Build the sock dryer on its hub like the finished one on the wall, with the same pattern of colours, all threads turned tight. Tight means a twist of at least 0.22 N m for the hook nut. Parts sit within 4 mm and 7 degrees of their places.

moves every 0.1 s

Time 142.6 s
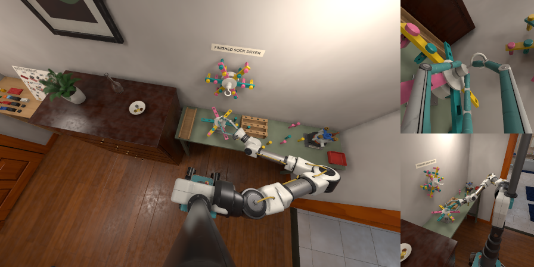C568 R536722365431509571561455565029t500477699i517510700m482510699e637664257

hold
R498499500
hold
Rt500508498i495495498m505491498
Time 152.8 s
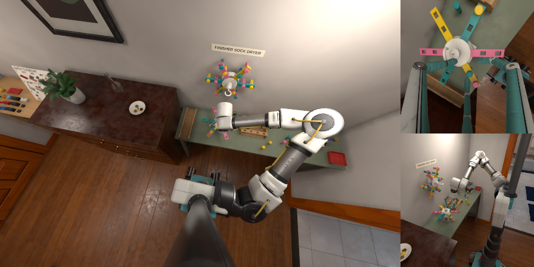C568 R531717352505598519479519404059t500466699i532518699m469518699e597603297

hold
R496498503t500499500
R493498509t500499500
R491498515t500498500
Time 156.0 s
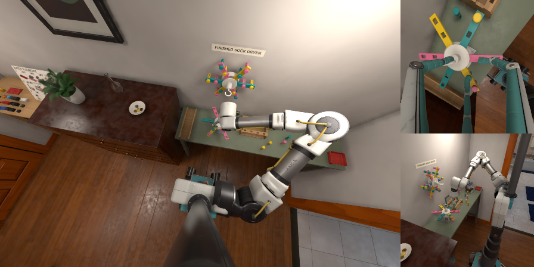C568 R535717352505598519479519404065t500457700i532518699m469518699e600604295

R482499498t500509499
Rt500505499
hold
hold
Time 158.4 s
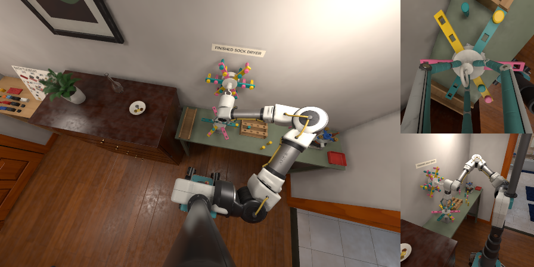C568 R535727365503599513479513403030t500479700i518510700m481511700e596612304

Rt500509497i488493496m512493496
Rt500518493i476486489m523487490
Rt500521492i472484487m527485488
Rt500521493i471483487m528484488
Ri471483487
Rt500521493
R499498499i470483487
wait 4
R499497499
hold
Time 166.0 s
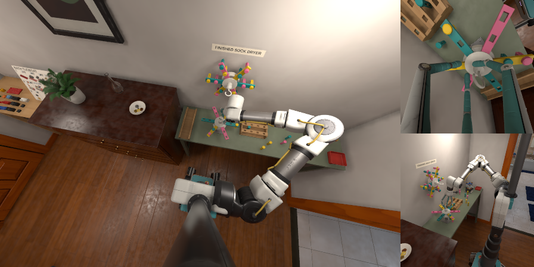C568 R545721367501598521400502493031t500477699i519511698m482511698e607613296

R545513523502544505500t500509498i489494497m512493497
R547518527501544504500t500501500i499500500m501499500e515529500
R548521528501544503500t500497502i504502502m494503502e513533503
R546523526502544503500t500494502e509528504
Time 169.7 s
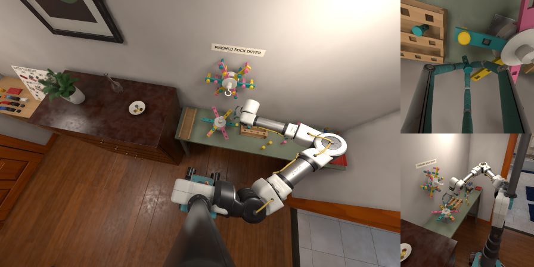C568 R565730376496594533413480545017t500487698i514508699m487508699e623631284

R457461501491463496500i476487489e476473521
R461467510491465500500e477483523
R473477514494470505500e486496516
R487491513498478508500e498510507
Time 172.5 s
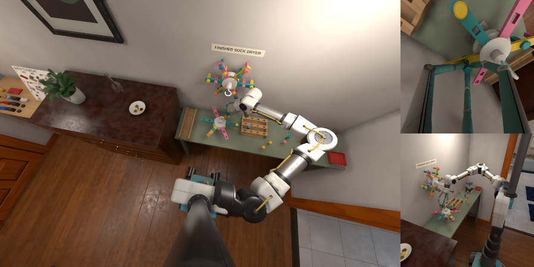C568 R549727380469594517405470492017t500487698i513508698m487508699e619634292

R499517499e499506503
R499511499
R499506499
hold
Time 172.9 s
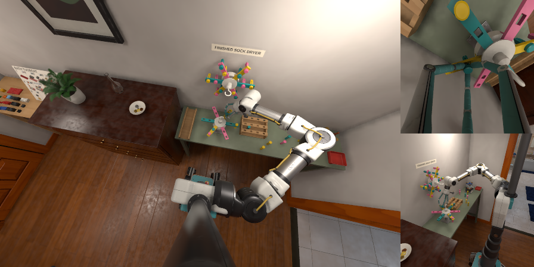C568 R549730380469594517405470492016t500488698i513508698m487509699e618635293

hold
R499502499t500507498i488493495m512493495
R499501498t500499500i500499500m500499500
Ri501500500m499500500
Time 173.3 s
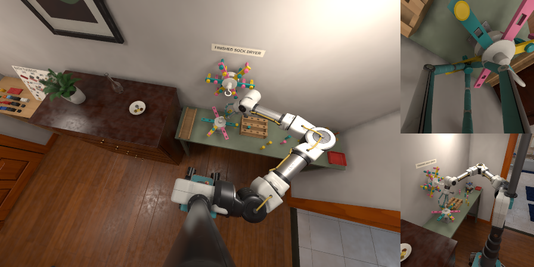C568 R549730380469594517405470492019t500487697i514509699m485510699e618635293

Rt500498500i501500500m499500500
Rt500497501i501500500m499500500
Rt500496501i502501500m498501500
Rt500493501i503501500m497501500
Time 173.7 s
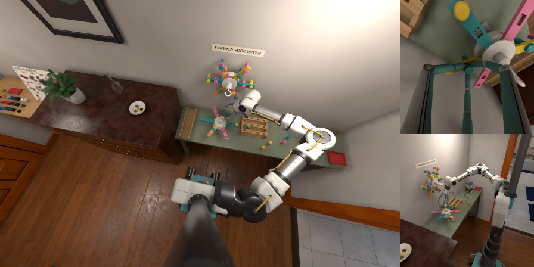C568 R549730380469594517405470492022t500487697i516510699m484511699e618635293

Rt500492501i502501499
R499497499i501500500m499500500
R499489499t500492502
R500483498
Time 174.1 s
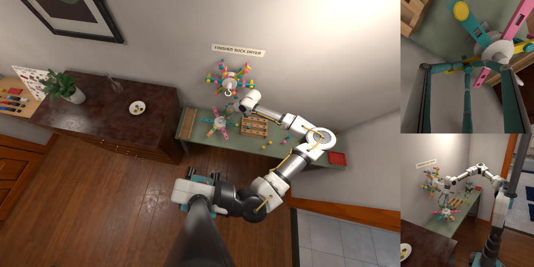C568 R549728380469594517405470492030t500479698i518511699m481511699e618635293

R502483493t500498501
R505489488i501500500m499500500
R507495485
R507500487
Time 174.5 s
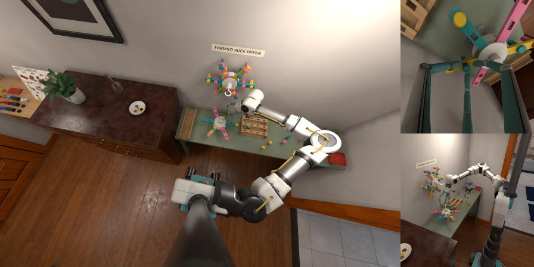C568 R551725376469594517405470492031t500478699i519511699m481511699e621633289

R504503491i501501500
R501506495t500499500
R499507498
R499508499t500499500
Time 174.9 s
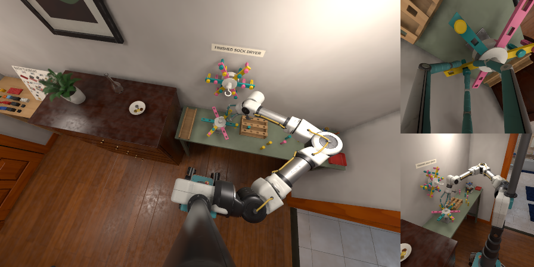C568 R552727375469594517405470492033t500477699i520512699m480511699e622634288

R499509499t500500501
R499510499e499502502
R498510499e499502502
R498509499
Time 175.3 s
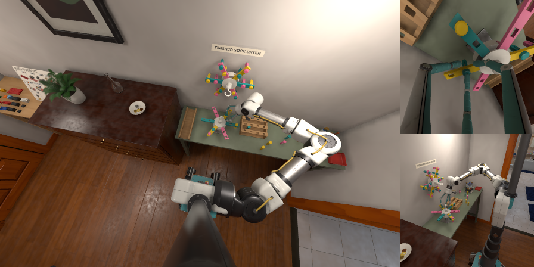C568 R552730375469593517405470492033t500477700i520512699m481512699e622635288

Rm500500501
R499506499499500500500
hold
hold
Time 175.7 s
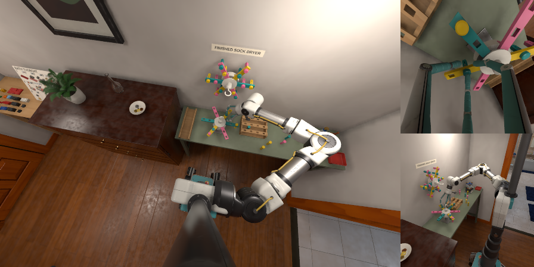C568 R552730376468593518405469492033t500477700i520512699m481513698e622636289

R498505498m499499502
Rt500499500i501500501m498499503
R498500498
R499494498i501500500m497499502
R508490495498504499500
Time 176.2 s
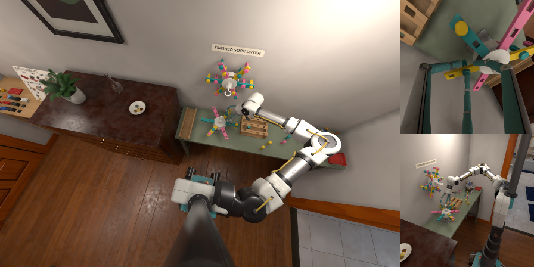C568 R552729375468593518405469492035t500476700i521512700m480512700e622635288

R522487491498509499500
R541488484498517500500m500500499e521496466
R557492478498522500500m501500499e527499454
R567497473498526501500e530505445
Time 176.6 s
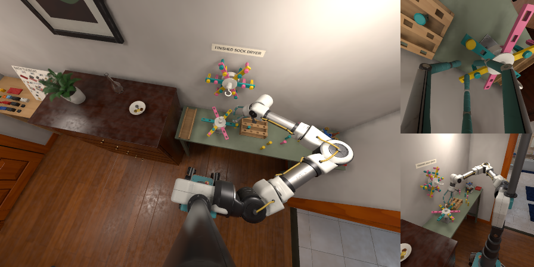C568 R567726370472594521405470511035t500476700i521512699m479511700e628634279

R572499472498528501500e529509441
R573500472499528501500
R573501472499528501500
R573502472499528502500
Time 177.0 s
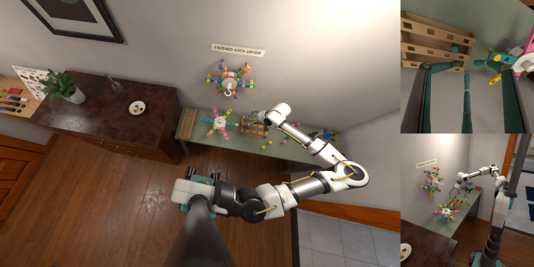C568 R589726362478594527413468538035t500476700i521512699m479511700e636637258

R573503472500529502500
R573503472500529503500e511521443
R573503472501529503500e507519447
R573504472501528504500
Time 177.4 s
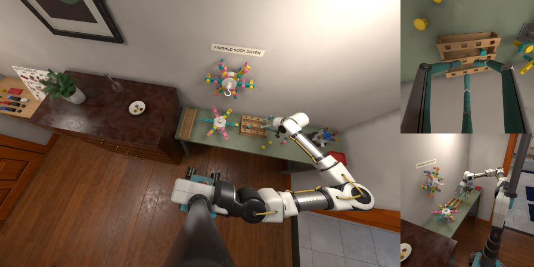C568 R617727352485593535435465567035t500476700i521512699m479511700e640645239

R573506472502528504500
R573508472503528505500
R573511472503528505500
R572513473503528506500
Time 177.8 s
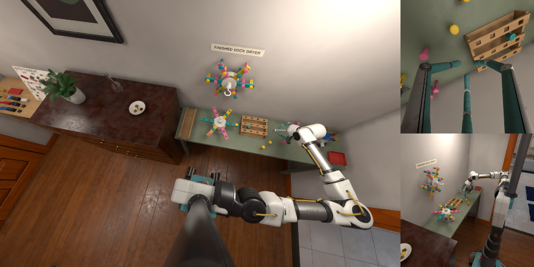C568 R642731344491591541462459583035t500476700i521512699m479511700e640652224

R572515473504527506500
R568514475504526506500
R563515475504523506500
R549515483503518505500
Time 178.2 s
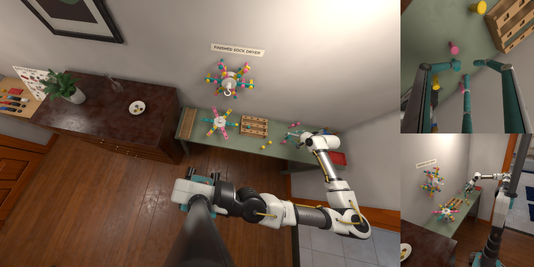C568 R665736336497588547491453588035t500476700i521512699m479511700e639656216

R533518492503513503500
R517513499
R506508501
hold
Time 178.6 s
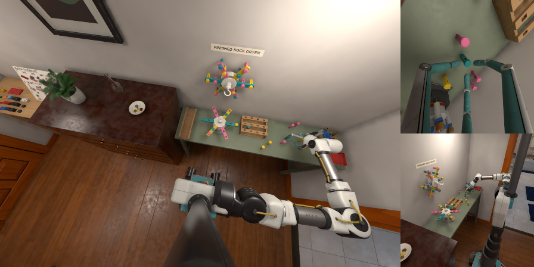C568 R672741335499587549499451587035t500476700i521512699m479511700e638656216

hold
hold
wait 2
R497498499
hold
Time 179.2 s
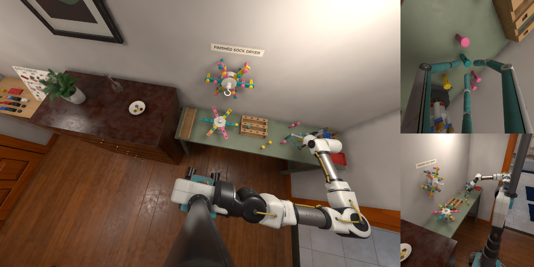C568 R672741335500587549499451587035t500476700i521512699m479511700e638656216

hold
hold
R498505504
R497513509
R497517511
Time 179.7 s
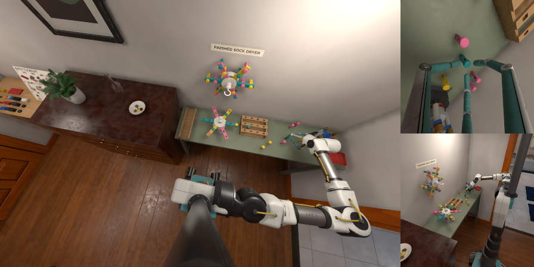C568 R672742336500587549499451587035t500476700i521512699m479511700e639655218

R498517510t500503500i498499500m503499500
R498512507t500506500i496498500m505498500
R498509504m505498500
R498504503t500506500i496498500m505497500
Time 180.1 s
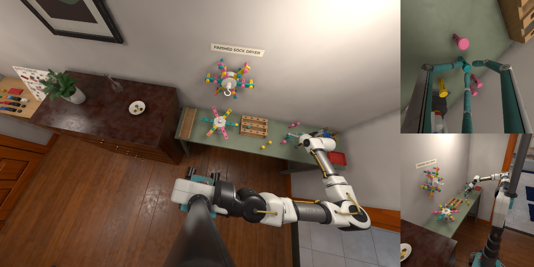C568 R672748339500587549499451587026t500481700i518510699m483510700e639655222

Rt500506500i496498500m505497500
Rt500506500i496498500m505497500
Rt500504499i496497499m505497498
Rt500510496i486492495m514492494
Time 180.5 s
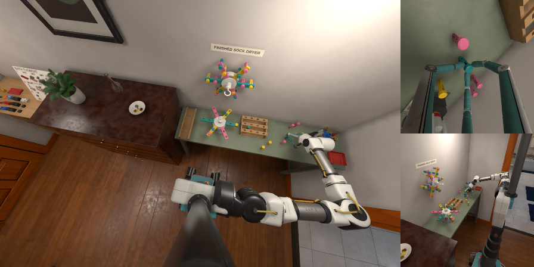C568 R672748340500587549499451587020t500486700i516510700m486508700e640654223

Rt500517493i477486490m522487490
Rt500518492i474485488m524487489
hold
Rt500515494
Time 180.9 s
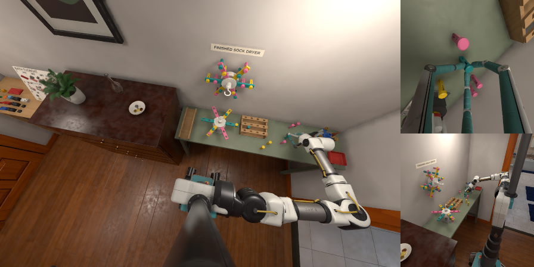C568 R672749340500587549499451587016t500488698i515509699m487507699e640654223

Ri476485489
R494493500501501500500m524489490
R486482501503502501500
R471470502505504502500
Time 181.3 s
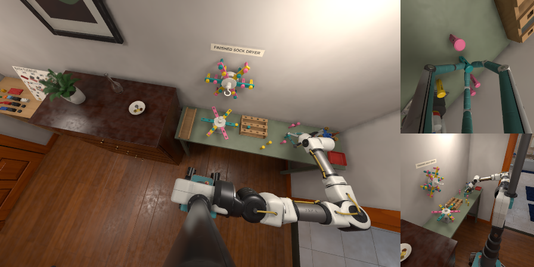C568 R669746340500587550500450587016t500488698i515509699m488507699e639655221

R455462504508505504500
R443456507507507505500
R438451509504508506500m525490490
R436448511499508506500
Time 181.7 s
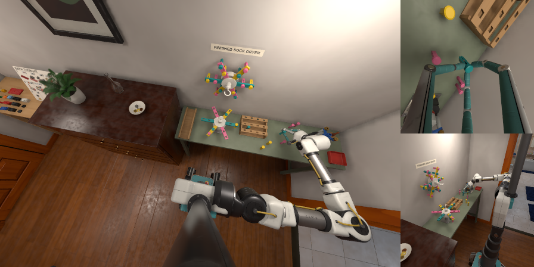C568 R652731344500583556510445583016t500488698i515509699m488507699e638656213

R436447511496508506500
R434450513495506504500
R431456514497503501500
R426466517500498498500
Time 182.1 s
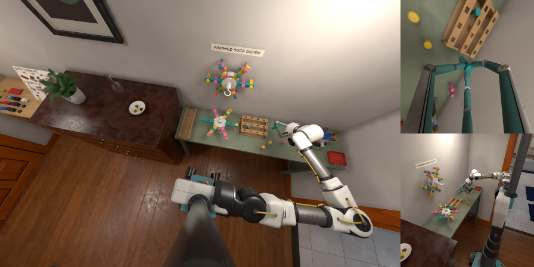C568 R630715348500585552517449584016t500488698i515509699m488507699e639654218

R423477519503493495500
R421485520505489492500
R421491521507487490500
R420493522508486488500
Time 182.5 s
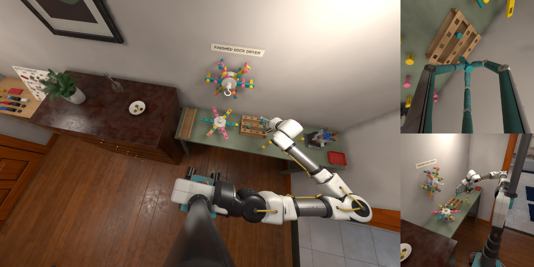C568 R605710356502582557502443582016t500488698i515509699m488507699e640651229

R420494522508486488500t500514495i475487489m525490490
R419494522508487487500
R420494522508487487500
R420494523508488488500
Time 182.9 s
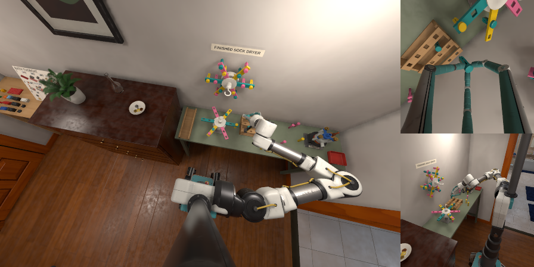C568 R582709363505577563484438577016t500488698i515509699m488508699e639649250

R420495524507489489500
R421497527504493492500e466469582
R423500531501498497500e456464583
R427502537497506503500e448466582
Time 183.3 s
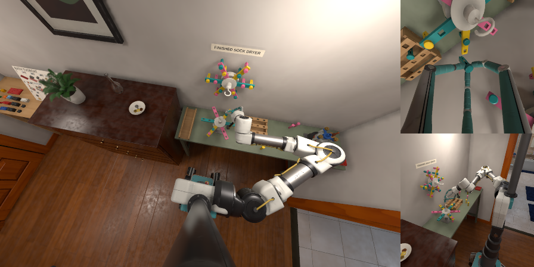C568 R553708374507573568471437572016t500488698i515509699m488508699e629643279

R430507542492513510500e443486575
R435510545489519515500e441496568
R440511545488522517500i474487489m525491490e441501559
R450512538489520515500
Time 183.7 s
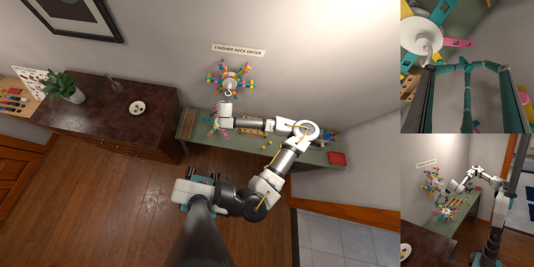C568 R535711387508581558493442581016t500488698i515509699m488508699e609639303

R464515526492515511500
R479515514495509506500
R491510505
R497503501500501501500
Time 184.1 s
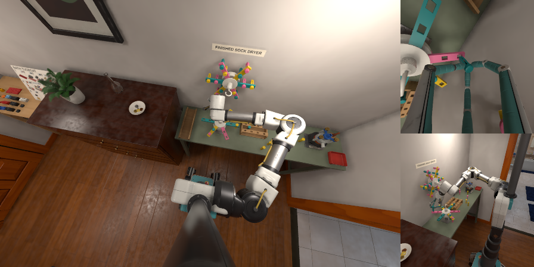C568 R526716393507586550510449585016t500488698i515509699m488508699e599641311

Rt501513496i474487488
hold
hold
hold
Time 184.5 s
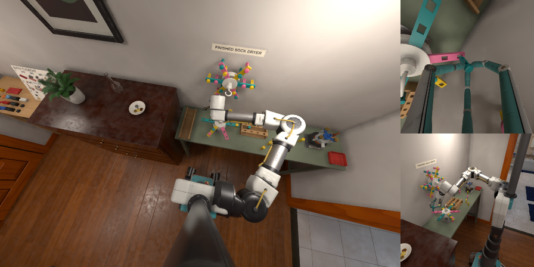C568 R526716393507586551510449585016t500488698i515509699m488508699e599641311

hold
R499499499
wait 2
R499500500500502500500
R499500500499504501500
R499501500498506502500
R499502500
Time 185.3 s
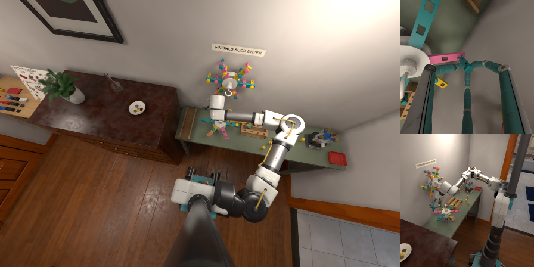C568 R526717393508586550514450585016t500488698i515509699m488508699e599642312

R499503499499503501500t501512496i473487488m526492489
R499504499
R499505499
R499505499
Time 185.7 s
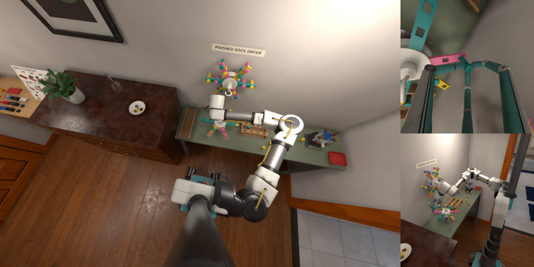C568 R526718393508587549516451585017t500488698i515509699m488508699e598643312

R498504499
R498502499
hold
hold
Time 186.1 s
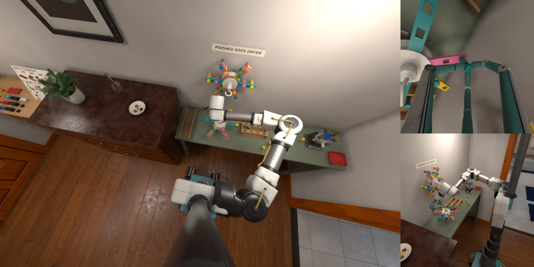C568 R526720393508587549516451585017t500488698i515509699m488508699e598644312

hold
R499504499501501499500
R498510498502501499500
R498516498502501499500t501511497i472487488m525492490
R498519498
